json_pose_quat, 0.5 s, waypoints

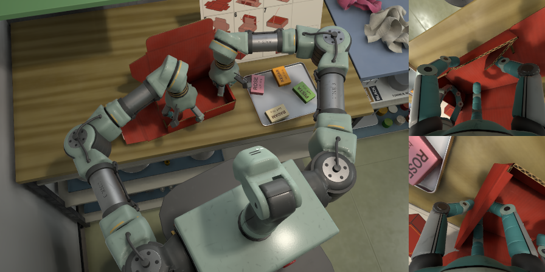R 494 -227 27, -1 -5 -100, 15 99 -5, 4, tips 0 -13 142, 6 6 141, -5 7 141. L 456 -73 58, -2 -17 -99, 13 98 -17, 69, tips 0 42 147, 36 -24 147, -37 -21 146. Base. Camera -37 176 1116, 34 -22 -91, -47 -88 4
{"right": {"position": [0.494, -0.227, 0.027], "rotation": [0.002, -0.074, -0.997, 0.027], "gripper": 0.004, "thumb": [0.000, -0.013, 0.142], "index": [0.006, 0.006, 0.141], "middle": [-0.005, 0.007, 0.141]}, "left": {"position": [0.456, -0.073, 0.058], "rotation": [0.006, -0.068, -0.994, 0.085], "gripper": 0.069, "thumb": [0.000, 0.042, 0.147], "index": [0.036, -0.024, 0.147], "middle": [-0.037, -0.021, 0.146]}, "base": [0.000, 0.000, 0.000]}

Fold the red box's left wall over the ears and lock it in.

{"right": {"position": [0.494, -0.225, 0.025], "gripper": 0.007, "thumb": [0.000, -0.015, 0.143], "index": [0.008, 0.008, 0.141], "middle": [-0.007, 0.008, 0.141]}, "left": {"position": [0.469, 0.000, 0.092], "rotation": [0.034, -0.206, -0.959, 0.191], "gripper": 0.051, "thumb": [0.000, 0.037, 0.147], "index": [0.031, -0.017, 0.147], "middle": [-0.030, -0.018, 0.146]}}
